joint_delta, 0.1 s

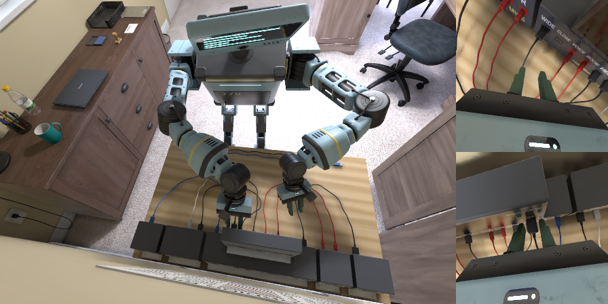R joints 129 0 -104 56 -101 70 -115, 704 5 163, 51 -3 -86, -7 -100 0, 29. L joints 131 38 -111 100 -114 72 -91, 618 229 104, 47 18 -87, 36 -93 0, 28. Torso joints 381. Base. Camera 849 62 932, -49 -12 -86, -9 99 -8

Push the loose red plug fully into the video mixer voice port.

R506503502508502506503505 L499497501496501497494496 B500500500
